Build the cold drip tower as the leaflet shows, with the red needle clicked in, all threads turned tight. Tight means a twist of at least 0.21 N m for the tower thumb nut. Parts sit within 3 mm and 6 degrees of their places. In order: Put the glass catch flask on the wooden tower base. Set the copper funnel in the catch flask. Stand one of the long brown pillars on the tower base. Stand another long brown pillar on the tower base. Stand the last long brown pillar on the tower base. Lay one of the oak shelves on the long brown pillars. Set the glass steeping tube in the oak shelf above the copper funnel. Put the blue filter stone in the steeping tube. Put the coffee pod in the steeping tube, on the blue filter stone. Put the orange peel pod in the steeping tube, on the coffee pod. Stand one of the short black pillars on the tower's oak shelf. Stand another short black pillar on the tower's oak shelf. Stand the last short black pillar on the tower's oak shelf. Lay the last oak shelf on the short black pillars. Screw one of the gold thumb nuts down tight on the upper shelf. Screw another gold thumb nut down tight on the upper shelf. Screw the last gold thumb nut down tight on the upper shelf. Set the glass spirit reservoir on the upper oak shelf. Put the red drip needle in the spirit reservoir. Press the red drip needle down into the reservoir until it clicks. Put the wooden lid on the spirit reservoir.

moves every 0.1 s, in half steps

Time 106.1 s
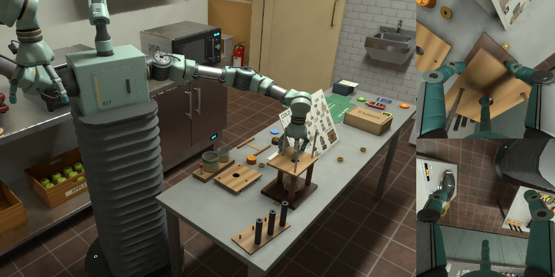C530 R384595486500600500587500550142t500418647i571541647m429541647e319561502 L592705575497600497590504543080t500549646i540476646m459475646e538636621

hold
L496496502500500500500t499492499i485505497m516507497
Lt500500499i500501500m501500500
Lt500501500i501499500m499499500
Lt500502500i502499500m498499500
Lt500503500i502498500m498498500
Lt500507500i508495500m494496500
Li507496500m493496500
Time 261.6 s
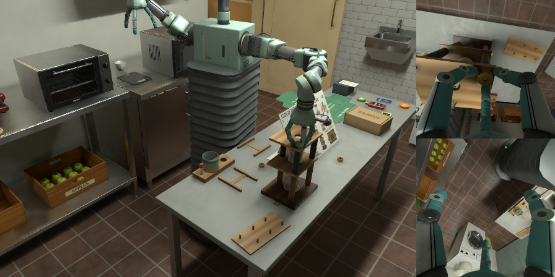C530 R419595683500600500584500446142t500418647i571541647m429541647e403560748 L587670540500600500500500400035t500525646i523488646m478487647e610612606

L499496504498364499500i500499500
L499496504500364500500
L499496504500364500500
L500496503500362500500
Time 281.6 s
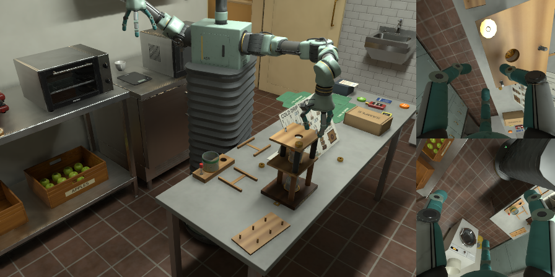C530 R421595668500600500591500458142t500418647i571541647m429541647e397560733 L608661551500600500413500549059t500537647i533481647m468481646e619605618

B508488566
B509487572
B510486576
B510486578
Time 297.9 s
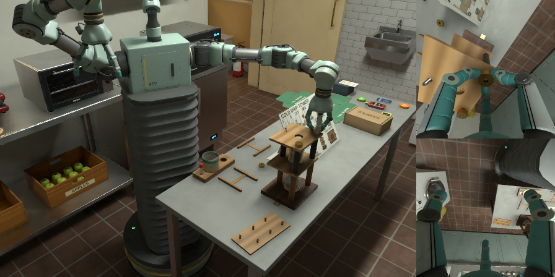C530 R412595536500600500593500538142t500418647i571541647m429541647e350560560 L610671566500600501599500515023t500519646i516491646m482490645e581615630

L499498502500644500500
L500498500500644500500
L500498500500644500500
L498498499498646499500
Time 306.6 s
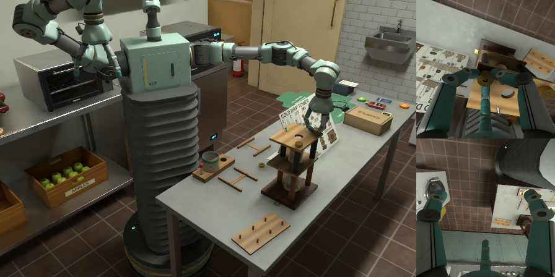C530 R412595536500600500593500538142t500418647i571541647m429541647e350560560 L610671565499600499497499400023t500518645i516489646m483490646e581611630

L496496499498636499500t500481490i473519480m528515482
L496496499498636499500
L496496499498638499500
L496496499498638499500
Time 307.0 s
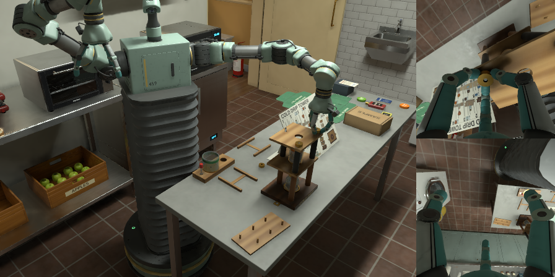C530 R412595536500600500593500538142t500418647i571541647m429541647e350560560 L610671565499600500427499432022t500519645i516489646m483490646e581609630

L494496500500638500500
L494496500500636500500
L496496502500628500500
L496496502498592499500
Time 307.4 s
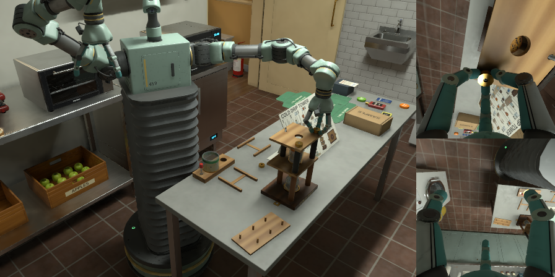C530 R412595536500600500593500538142t500418647i571541647m429541647e350560560 L610671565500600500400500502022t500519645i516490646m483490646e581608630

L496496502498552499500
hold
Lt500483491i476517484m526512484
Lt500487494i481514488m521509489
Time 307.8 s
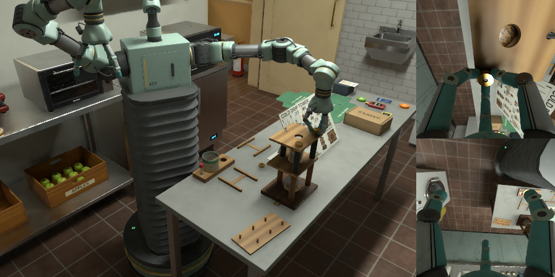C530 R412595536500600500593500538142t500418647i571541647m429541647e350560560 L610671565500600500403500525023t500519645i516490646m483490646e581607630

hold
L496496502500498500500t500493497i490507495m511505495
L496496502500496500500t500499500i499500500m500501500
L494496500500484500500t500501500i501499500m499500500
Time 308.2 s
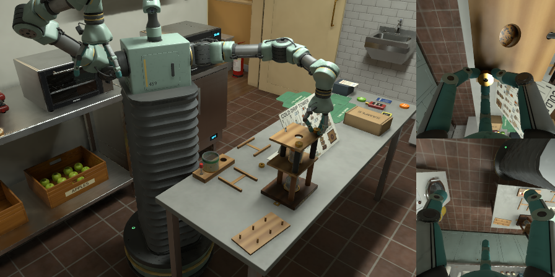C530 R412595536500600500593500538142t500418647i571541647m429541647e350560560 L610671566500600500403500524025t500520646i517490647m482489646e581607630

L496496499500464500500t500502500i501499500m498499500
L497496500500434500500t500503499i502499499m498499499
L497496500500402500500
L497496500500380500500t500501500
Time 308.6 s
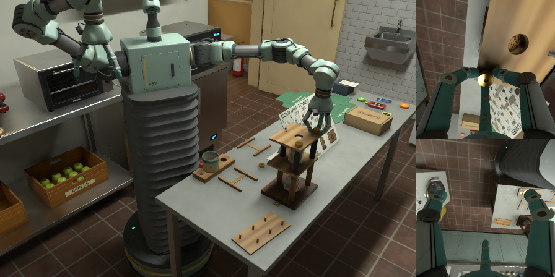C530 R412595536500600500593500538142t500418647i571541647m429541647e350560560 L610671565500600500400500492031t500523645i519488646m479487646e581608630

L499498502500368500500m499501500
L499498502499364502500
L499498502499364502500m500501500
L499496502499364502500
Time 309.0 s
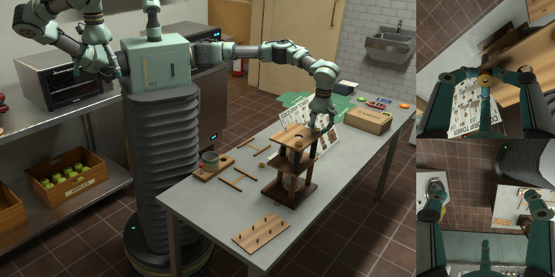C530 R412595536500600500593500538142t500418647i571541647m429541647e350560560 L610671565500600499434499425031t500523646i520488646m479488646e581609630

L499496502500364500500
L499496502500364500500m501500500
L499496502500362500500
L499496502500362500500
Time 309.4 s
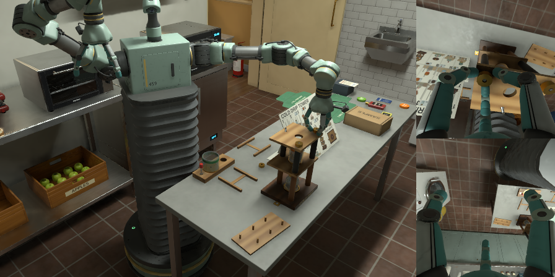C530 R412595536500600500593500538142t500418647i571541647m429541647e350560560 L611671565500600499506499400032t500523646i520488646m479487646e581611630

L497496503500362500500
L497496503499364502500
L497496503499364502500
L497498503499364502500
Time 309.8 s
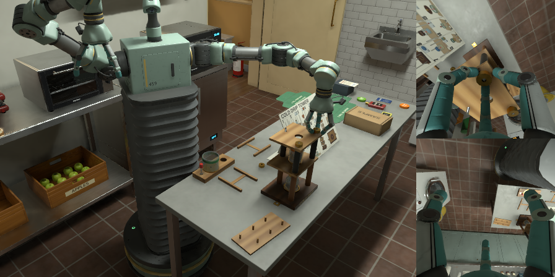C530 R412595536500600500593500538142t500418647i571541647m429541647e350560560 L611671565500600499575499434032t500523646i521488646m479487646e581612631

L497498503502362501500
L497496503502362501500i499499500
L496496502502362501500
L496496502500364500500
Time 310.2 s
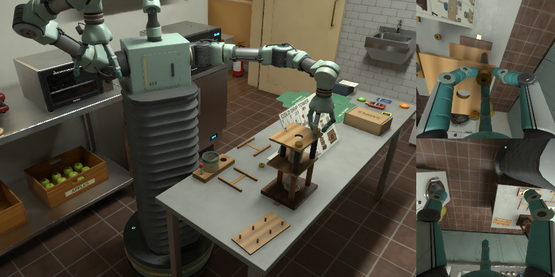C530 R412595536500600500593500538142t500418647i571541647m429541647e350560560 L611671565500600499600500508032t500523646i521488646m479487646e581614630

L496496502500364500500i498500500
L496496502500364500500
L497496503499362502500
L496496502499362502500
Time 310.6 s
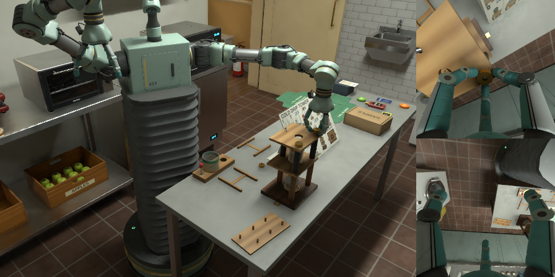C530 R412595536500600500593500538142t500418647i571541647m429541647e350560560 L611670565500600499565500576032t500523646i520487646m479487646e581616630

L497498503499362502500
L497498503500364500500
L497496503500364500500i500501500
L496496502500364500500
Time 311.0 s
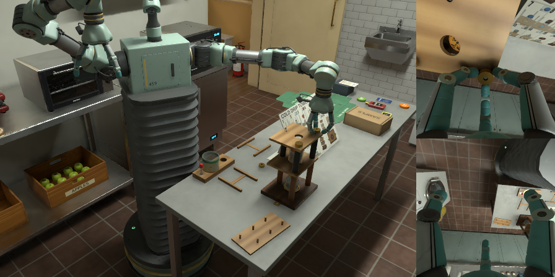C530 R412595536500600500593500538142t500418647i571541647m429541647e350560560 L611671565500600499491501600031t500523646i520488646m479487646e581618630

L497496500499362502500
L496498502499386502500
L496496502499428502500
Lt500499499i500499500
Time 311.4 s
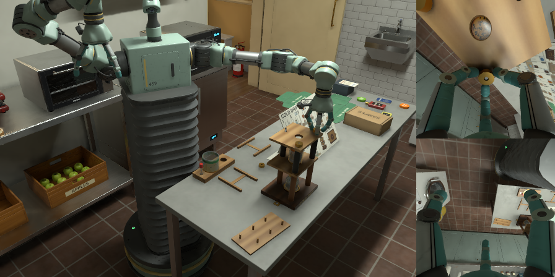C530 R412595536500600500593500538142t500418647i571541647m429541647e350560560 L610670565500600499432501573031t500524646i520488646m479487646e581620630

hold
L499498502
hold
hold
L497496503500502500500t500503501i497503500m502502500
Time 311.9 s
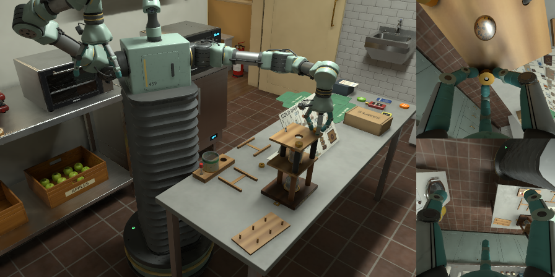C530 R412595536500600500593500538142t500418647i571541647m429541647e350560560 L611671565500600499428501570031t500524645i519487646m479487646e581620630

L497496503500506500500
L497496503500510500500i497503500m503502501
L499496502500516500500i496503500m503502501
L497496503501532498500i501500500m503502501
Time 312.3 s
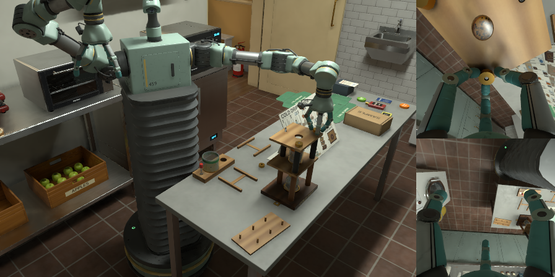C530 R412595536500600500593500538142t500418647i571541647m429541647e350560560 L611670565500600499433501574029t500526646i517490647m482490647e581620630

L496498502501552498500i501500500m505503500
L496498502500584500500t500498500i495503498m505502498
L496498502500610500500t500490497i485509493m513507493
L496496502500626500500t500483492i476515485m523512485
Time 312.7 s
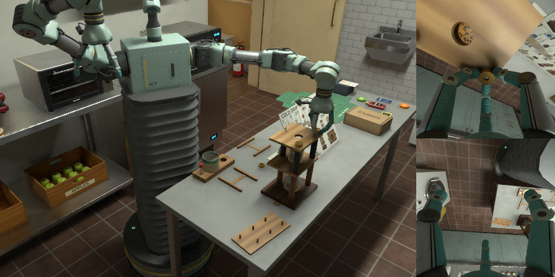C530 R412595536500600500593500538142t500418647i571541647m429541647e350560560 L611671565500600499476500597024t500523646i515489647m484492646e581619630

L496496505500632500500t500479490i471519479m528515480
L496494505500634500500t500480490
L499494504500636500500i474520480
L499494504500636500500
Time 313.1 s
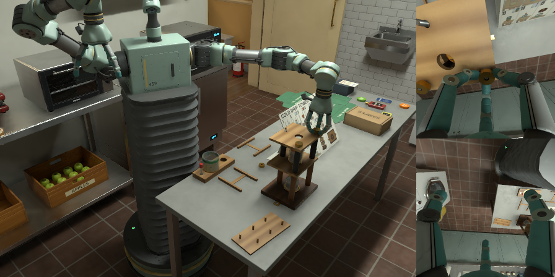C530 R412595536500600500593500538142t500418647i571541647m429541647e350560560 L610671565499600500551500586022t500522645i514488646m485493646e581617630

L500494506500636500500
L502494504500636500500
L502494504501636498500
L503494503500636497500
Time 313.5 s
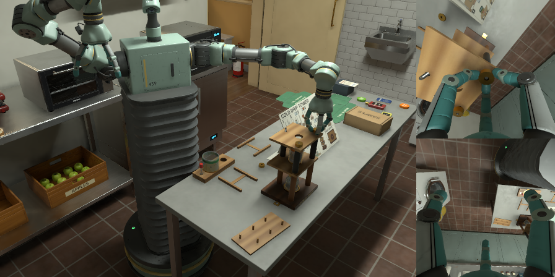C530 R412595536500600500593500538142t500418647i571541647m429541647e350560560 L610671565499600501597501525022t500522645i514488646m485492646e581614629

L505494504498636499500
L506494502498636499500
L506494502500636500500i475522480m527513481
L504494501498636499500
